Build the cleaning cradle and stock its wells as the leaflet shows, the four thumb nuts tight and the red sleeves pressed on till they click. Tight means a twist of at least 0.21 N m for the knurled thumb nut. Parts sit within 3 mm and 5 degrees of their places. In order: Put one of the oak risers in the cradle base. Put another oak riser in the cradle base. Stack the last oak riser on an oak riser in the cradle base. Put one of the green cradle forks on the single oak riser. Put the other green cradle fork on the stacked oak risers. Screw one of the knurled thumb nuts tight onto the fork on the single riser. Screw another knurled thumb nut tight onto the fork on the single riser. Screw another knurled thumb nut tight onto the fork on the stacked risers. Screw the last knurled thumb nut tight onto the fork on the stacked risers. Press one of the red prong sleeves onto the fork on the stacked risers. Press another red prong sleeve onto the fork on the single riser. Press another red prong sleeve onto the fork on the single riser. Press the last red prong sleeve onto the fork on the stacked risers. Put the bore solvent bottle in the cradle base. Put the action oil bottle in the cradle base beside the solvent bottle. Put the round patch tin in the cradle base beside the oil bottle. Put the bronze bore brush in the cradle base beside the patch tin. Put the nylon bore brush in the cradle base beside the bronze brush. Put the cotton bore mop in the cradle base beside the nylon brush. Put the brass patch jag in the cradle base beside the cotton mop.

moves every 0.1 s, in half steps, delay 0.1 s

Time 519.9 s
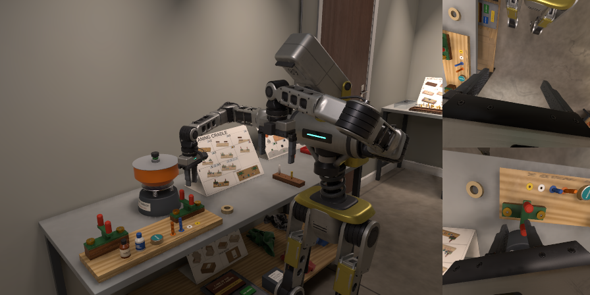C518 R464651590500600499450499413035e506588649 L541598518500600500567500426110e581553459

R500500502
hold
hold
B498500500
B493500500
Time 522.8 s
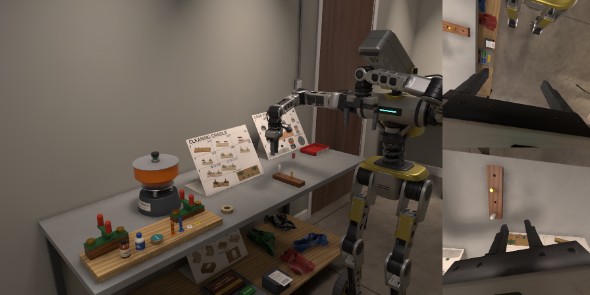C518 R563651680499600499451499413035e605589737 L642598608500600500567500426110e681553548

B479500500
B487500501
hold
hold
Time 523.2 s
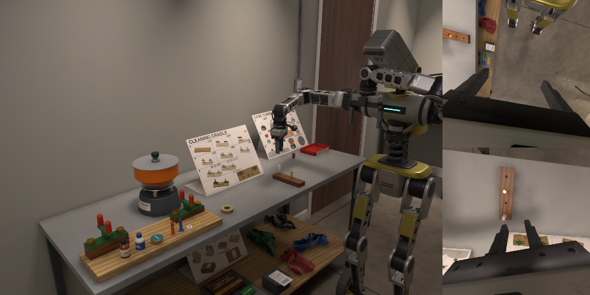C518 R569651686499600499451499413035e612589744 L648598614500600500568500426110e688553554

hold
hold
hold
hold
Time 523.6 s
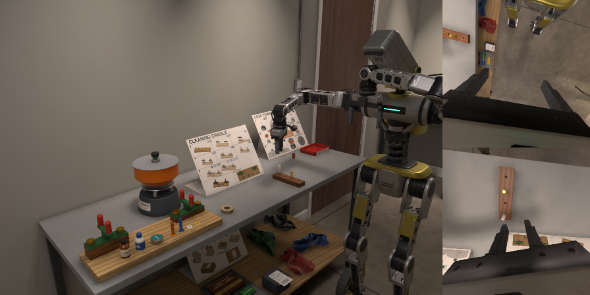C518 R569651685500600499451499413035e611589744 L647598613500600500568500426110e688553554

hold
R504514514500506500500
R508528529500512500500
R510544541500516500500
R512552545500518500500
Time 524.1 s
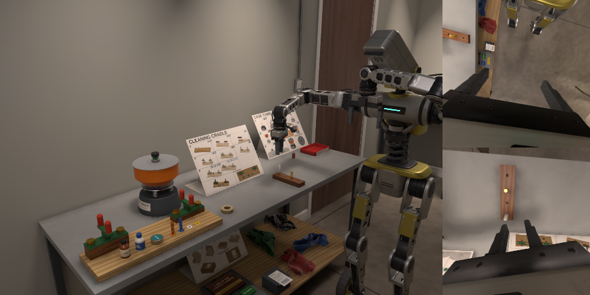C518 R570654688500600500447499415035e614589745 L647598613500600500568500426110e688553554

R509552537502514500500
R508544527502510500500
R504534514500506500500
R501522506
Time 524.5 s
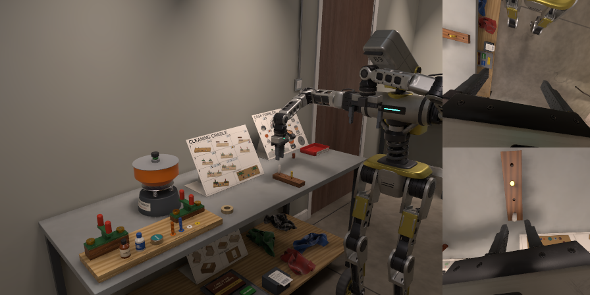C518 R572666697500600500438500422035e618589748 L647598613500600500568500426110e688553554

R500512502
hold
hold
hold
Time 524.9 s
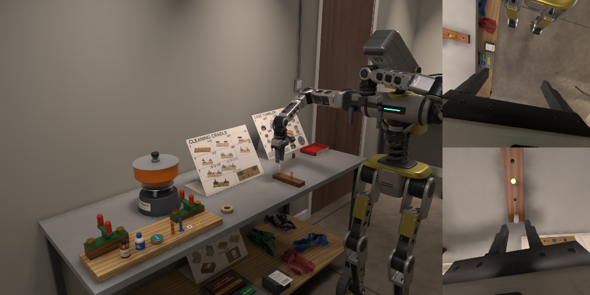C518 R572668697500600500437500422035e617589748 L647598613500600500568500426110e688553554

hold
hold
R498498498
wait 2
R500500498
hold
R500504500
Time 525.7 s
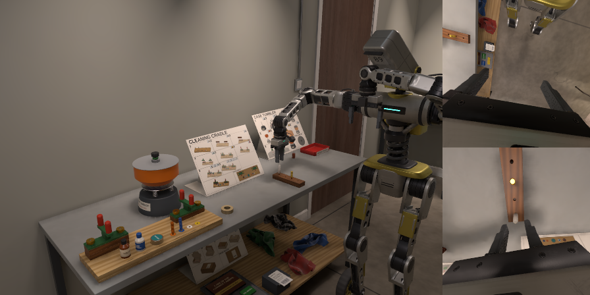C518 R572668697500600500437500422035e617589748 L647598613500600500568500426110e688553554

R502520502
R502538502
R502542500
R502538500
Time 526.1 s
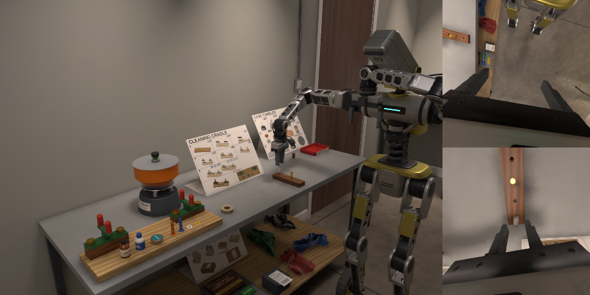C518 R572673697500600500437500422035e616589747 L648598613500600500568500426110e688553554

R500530500
R500520500500502500500
R500510500
hold
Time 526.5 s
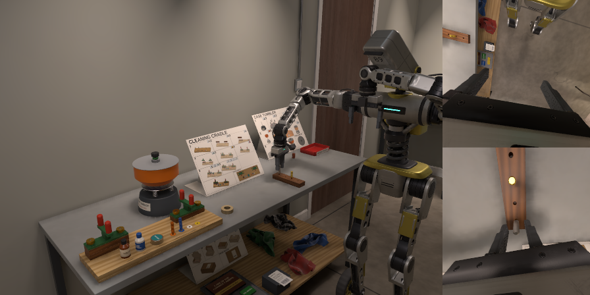C518 R572679697500600500437500423035e613588745 L647598613500600500568500426110e688553554

R500500500
R500500500500500500465
hold
hold
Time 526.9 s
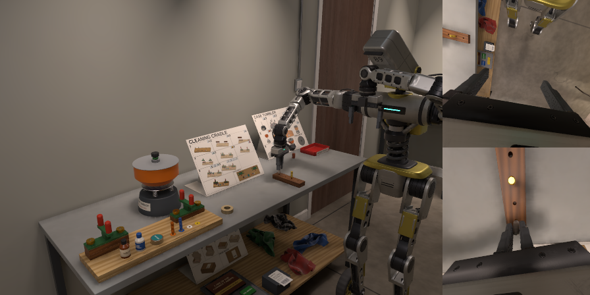C518 R572679697500600500437500423011e613588745 L647598613500600500568500426110e688553554

hold
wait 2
R500480500
R500456498e522504515
R497442490e518508512
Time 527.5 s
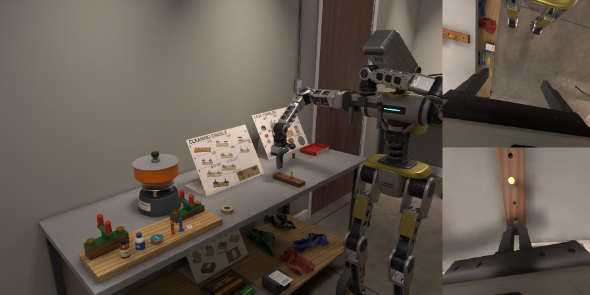C518 R572676697500600500437500423011e613588745 L647598613500600500568500426110e688553554

R489442479
R477454449500502498500
R465470420500506498500
R456486405500506500500
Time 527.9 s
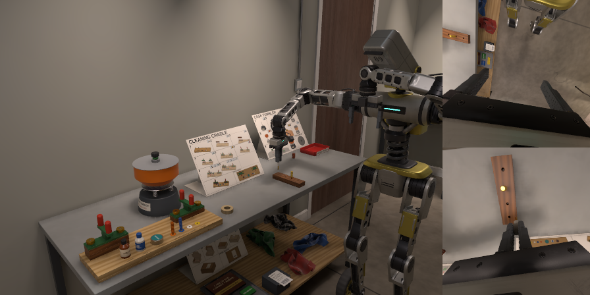C518 R568665689500600500436500423010e613589745 L648598613500600500568500426110e688553554

R454496401500506502500
R454500401500508502500
R454500399500508500500
R454500399498506500500
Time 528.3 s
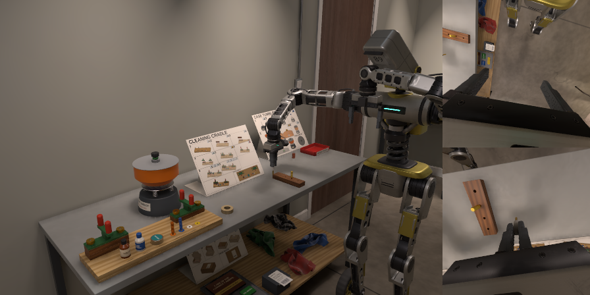C518 R559664667500600501431501427010e596586728 L647598613500600500568500426110e688553554

R454500401498506500500e456496403
R457498407500506502500e464496404
R462500416500506502500e473500411
R468500432e481504424
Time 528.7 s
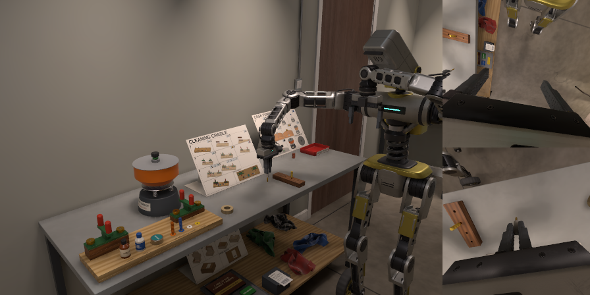C518 R549664646500600501428501430010e586585706 L647598613500600500568500426110e688553554

R474500447498504500500
R483498462
R491500477
R495500491
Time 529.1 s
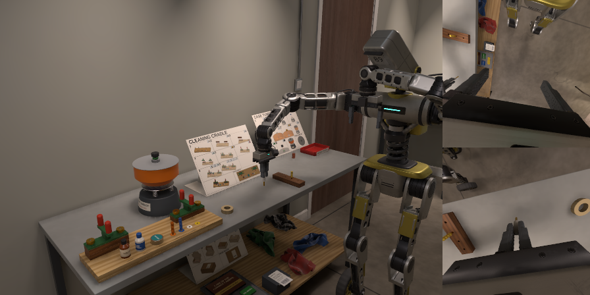C518 R545664635501600500426500432010e584586692 L647598613500600500568500426110e688553554

R497500496
hold
hold
B501500500
R500500502 B505500500
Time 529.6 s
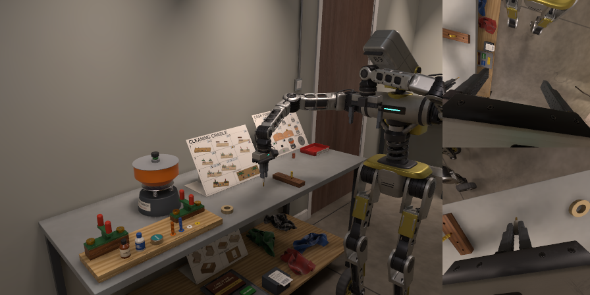C518 R544664634500600500427500432010e584587691 L647598613500600500568500426110e688553554

B513500500
B522500500
R498502498502500500500 B531500500
B539500500
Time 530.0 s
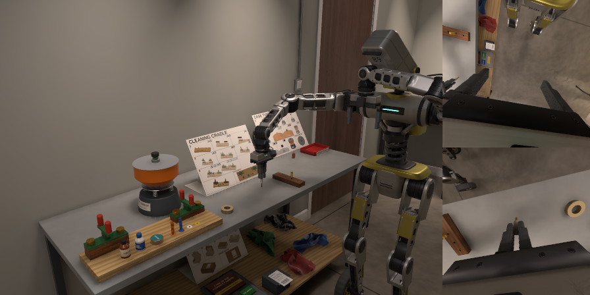C518 R540664631500600499427500432010e580587687 L644598610500600500568500426110e684553551

B547500500
B553500499
B558500499
B562500500
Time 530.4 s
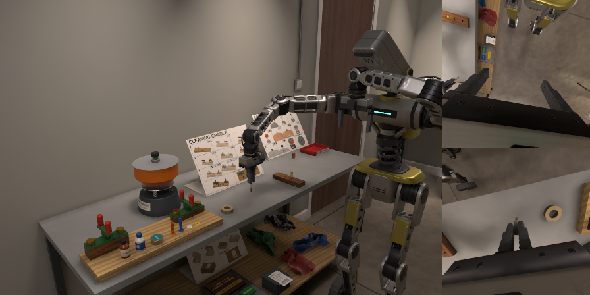C518 R526664618500600500426500432010e565587674 L629598596500600500568500426110e669553537

B566500500
B568500500
B569500500
B568500500
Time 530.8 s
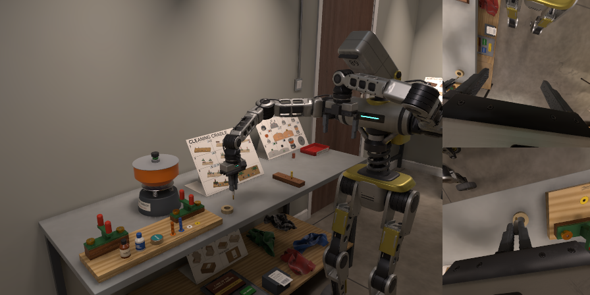C518 R504664599500600500426500432010e544587655 L608598577500600500567500426110e648553518

B567500499
B564500499
B560500500
B554500500
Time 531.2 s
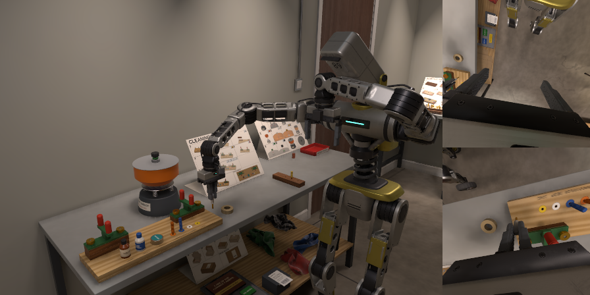C518 R483664579500600500426500432010e522587635 L586598557500600500567500426110e626553498

B548500500
B542500500
B534500500
B525500500
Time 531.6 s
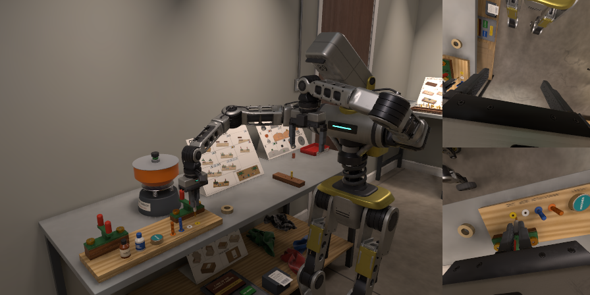C518 R466664564500600500426500432010e506587620 L570598543500600500567500426110e610553483

B516500500
B507500500
hold
hold
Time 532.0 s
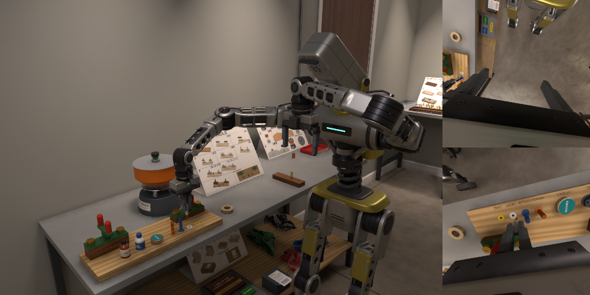C518 R461664559500600500426501432010e500587615 L564598537500600500567500426110e604553478

R506508511
R509518519500502500500
R506524517
R503520508
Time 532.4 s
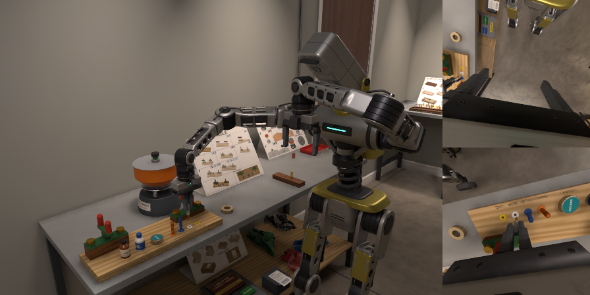C518 R462666562500600500426500433010e501588618 L564598538500600500567500426110e605553478

R502512502
R500504500
hold
hold
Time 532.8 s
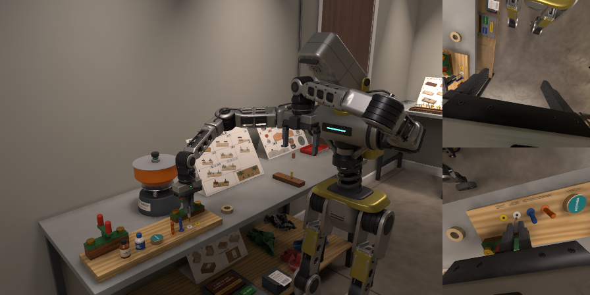C518 R462669562500600500426500433010e501588618 L564598537500600500567500426110e605553478

R498512498
R497524496500500502500
R498526498
R498522500
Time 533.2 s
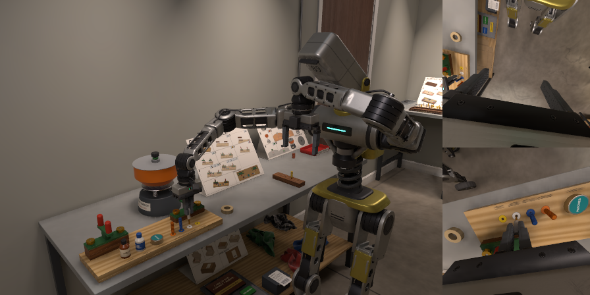C518 R462671562500600500426500433010e501590617 L564598537500600500567500426110e604553478

R500514500
R500510500
hold
R500510500
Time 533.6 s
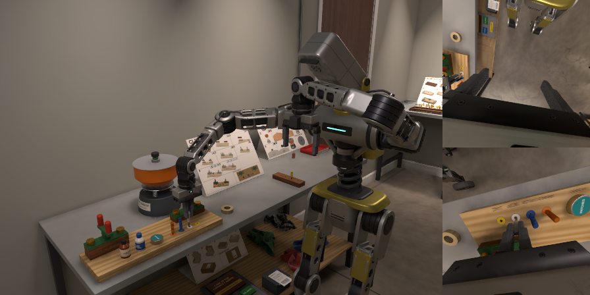C518 R462674562499600500426500433010e501591616 L564598538500600500567500426110e604553478

hold
hold
R500498500
R500486500
R500480500
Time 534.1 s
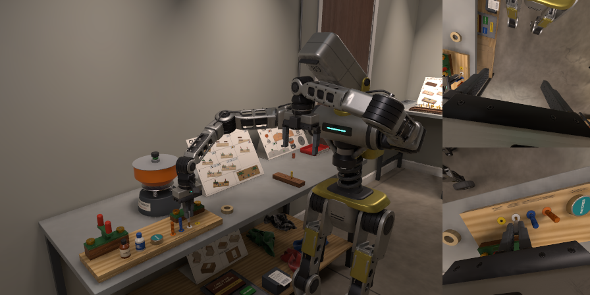C518 R462673562499600500426500433010e501591616 L564598537500600500567500426110e604553478

R502480500
R500488500
hold
hold
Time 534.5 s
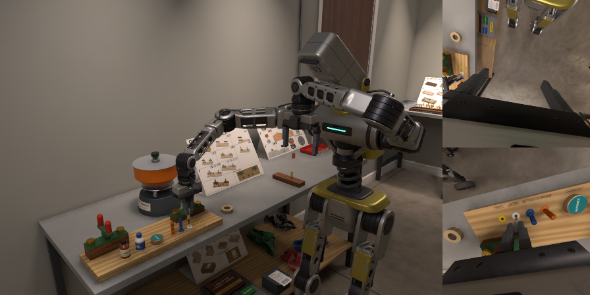C518 R462670562499600500426500433010e501589617 L564598537500600500567500426110e605553478

hold
R502510500
R502520498498500498500
R500520498
R500514500
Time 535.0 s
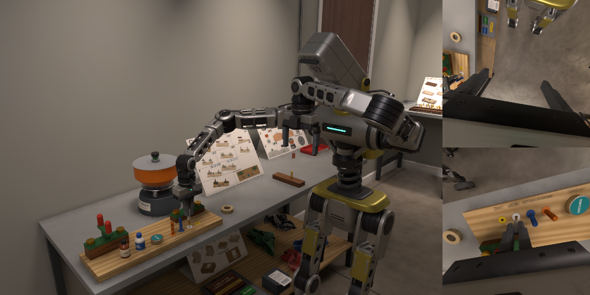C518 R462672562500600500426500433010e501591617 L564598537500600500567500426110e605553478

R502510500
R500510500
hold
hold
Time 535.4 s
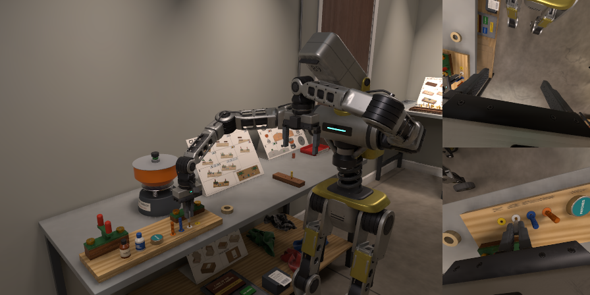C518 R462674562500600499426500433010e501591616 L564598538500600500567500426110e604553478

R500498500
R500486500e498486500
R500480500
R502482500
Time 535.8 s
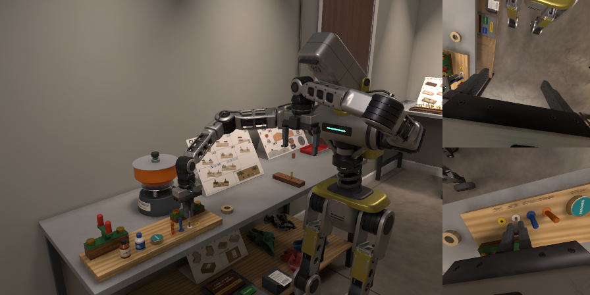C518 R462673562500600499426500433010e501590616 L564598537500600500567500426110e604553478

R500490500
hold
hold
hold
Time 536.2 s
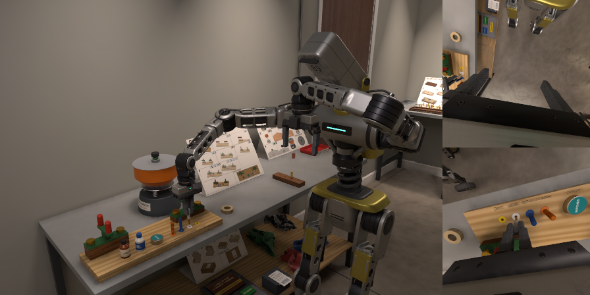C518 R462670562500600499426500433010e501589617 L564598537500600500567500426110e604553478

R499510504502500500500
R499518506
R499518504
R498514500
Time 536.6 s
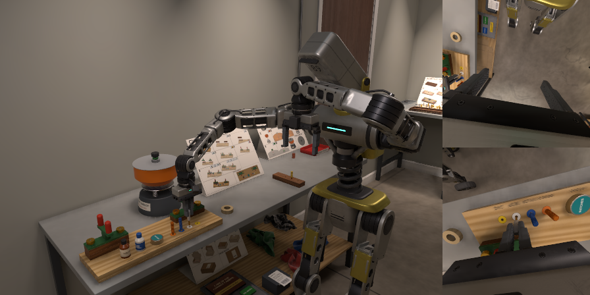C518 R462673562500600500426500433010e501590616 L564598537500600500567500426110e604553478

R500512498
R500510500
hold
R500510500500500500500
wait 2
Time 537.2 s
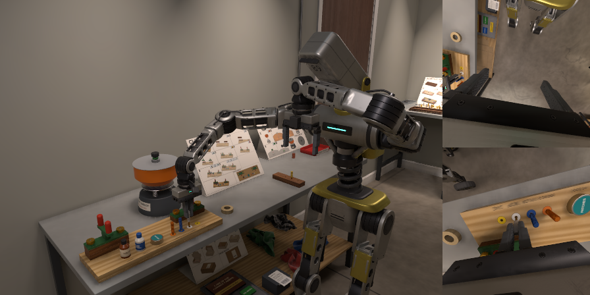C518 R462674562500600500426500433010e501591616 L564598538500600500567500426110e604553478

R500498500
R500488500
R500480500
R502480500
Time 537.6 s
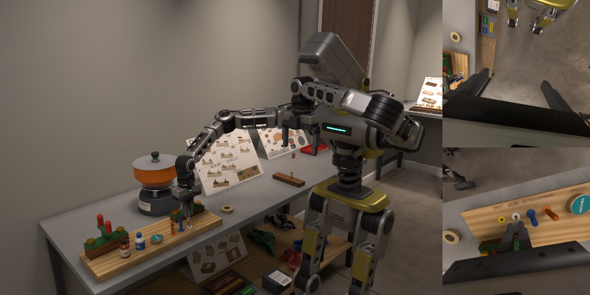C518 R462672562500600500426500433010e501590617 L564598537500600500567500426110e604553478

hold
hold
hold
R500506498
R500512498
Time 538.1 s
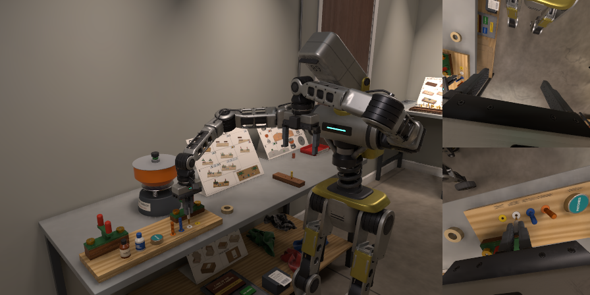C518 R462670562500600500426500433010e501589617 L564598537500600500567500426110e604553478

R500514498
R500510500
R502506500
hold
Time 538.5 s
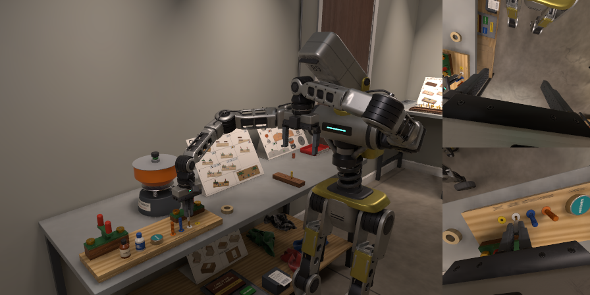C518 R462673562500600500426500433010e501590616 L564598537500600500567500426110e604553478

hold
hold
R500504500
R500508500
R500510500
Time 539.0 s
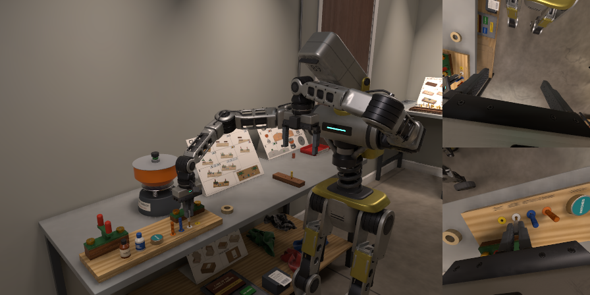C518 R462674562500600500426500433010e501591616 L564598537500600500567500426110e604553478

R500508500
hold
hold
hold
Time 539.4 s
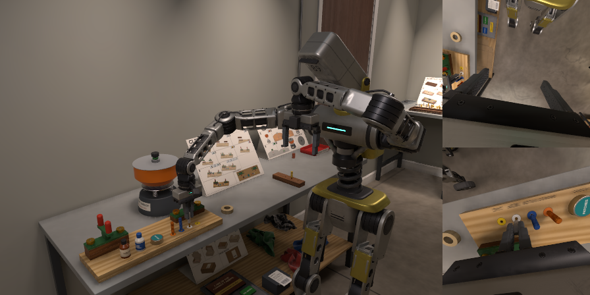C518 R462675562500600500426500433010e501591616 L564598537500600500567500426110e604553478

R500508500
R500516500
R500518500
R500512500
hold
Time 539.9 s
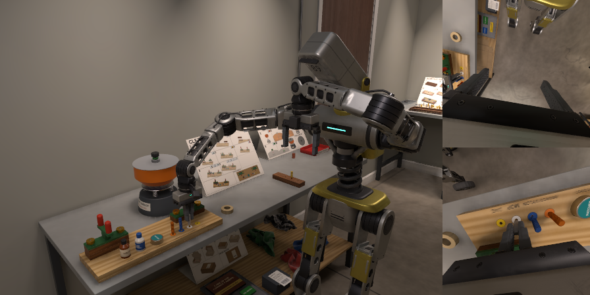C518 R462678562500600500426500433010e501593615 L564598537500600500567500426110e604553478

hold
R500502500500500500514
hold
R500500500
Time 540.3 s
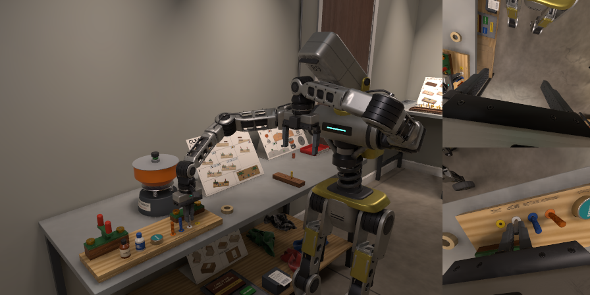C518 R462678562500600500426500433024e501593615 L564598537500600500567500426110e604553478

hold
R500496500
R500480500
R500460502
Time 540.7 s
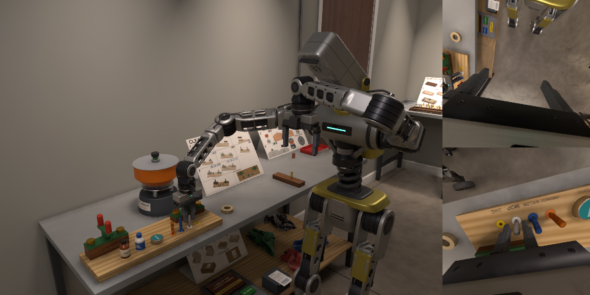C518 R462678562500600500426500433024e501592615 L564598537500600500567500426110e604553478

R505448507500498502500e499468520
R516448516503496504509
R538460539507492507500
R555476559512488512500
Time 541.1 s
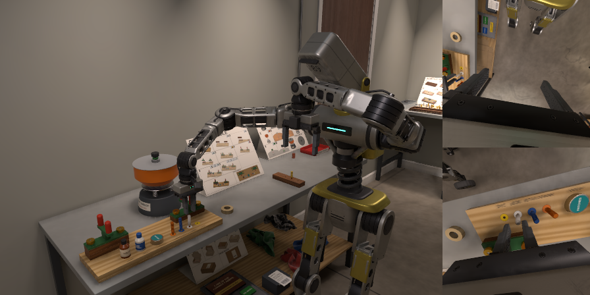C518 R464668564499600501427500432029e501587620 L564598537500600500567500426110e604553478

R562490566512486512500
R559496562512486510500
R550500554511490509500
R538500541509492507500
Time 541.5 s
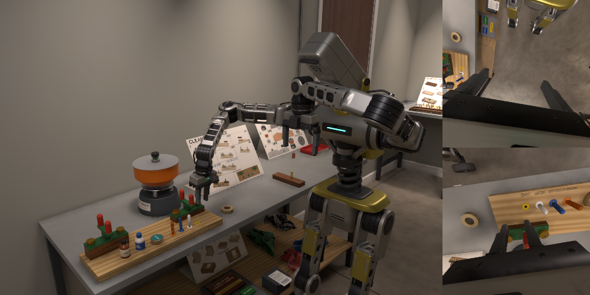C518 R476664577489599508434499425033e505584636 L564598538500600500567500426110e604553478

R526500529507494505500
R517500518505496503500
R509500509
hold
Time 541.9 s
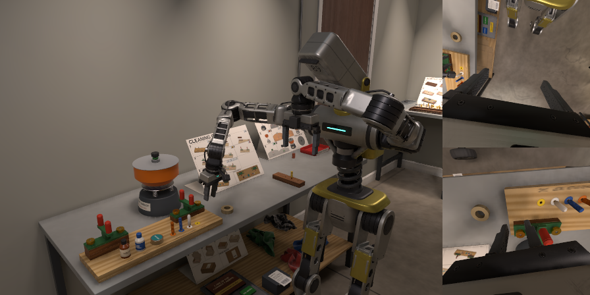C518 R482664584484598513438499422033e508585643 L564598537500600500567500426110e604553478

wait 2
B499500500
B494500500
B486500500
B477500500
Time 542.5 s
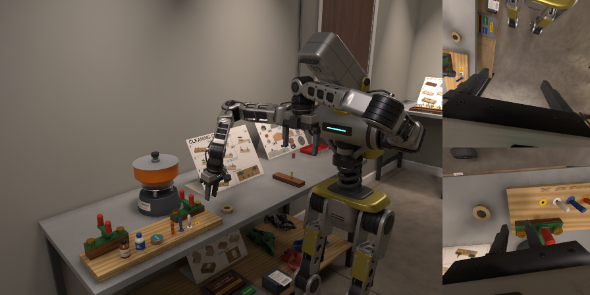C518 R484665585484598513438500422033e510585645 L565598538500600500567500426110e607553480

B469500500
B462500500
B456500500
B450500499
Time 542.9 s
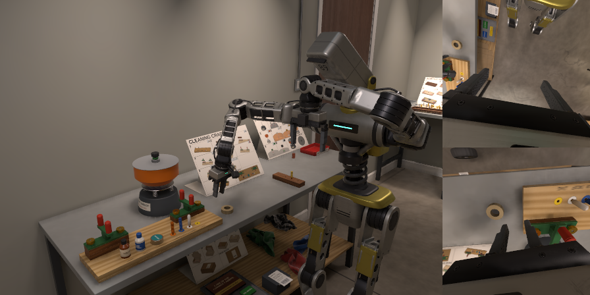C518 R494665595484598513438500422033e522585655 L576598548500600500567500426110e618553491

B445500499
R500500502 B441500500
B437500500
B434500500
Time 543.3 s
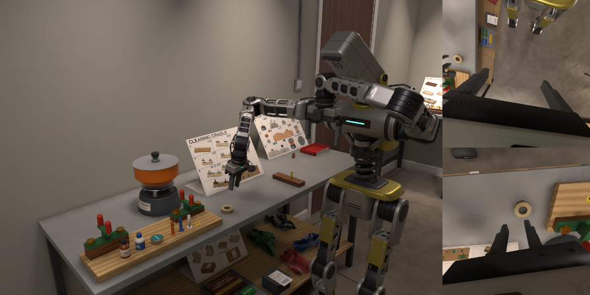C518 R510664610484598513437500422033e536585668 L592598563500600500567500426110e632553503

B431500499
B430500499
B429500500
B429500500
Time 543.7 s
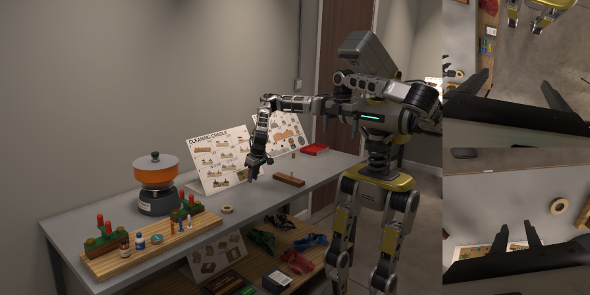C518 R532665630484598513437500422033e558585688 L614598583500600500567500426110e654553524

B431500500
B433500499
B436500499
B439500500
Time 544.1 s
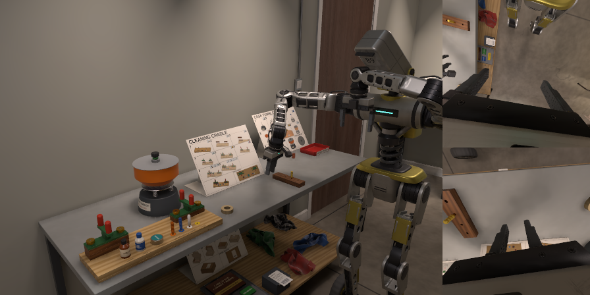C518 R555664651484598513437500422033e581585709 L637598604500600500567500426110e677553544

B444500500
B449500500
B455500500
B461500500
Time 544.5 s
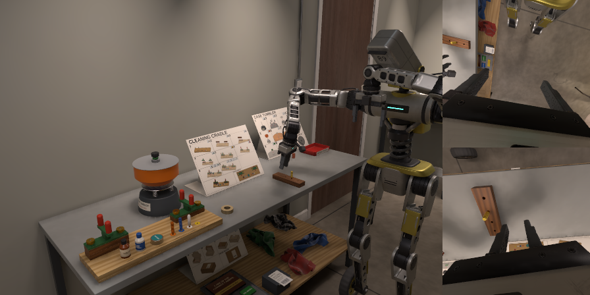C518 R576664669484598513437500422033e603585729 L657598622500600500567500426110e699553564

B468500499
B476500499
B483500500
B491500500
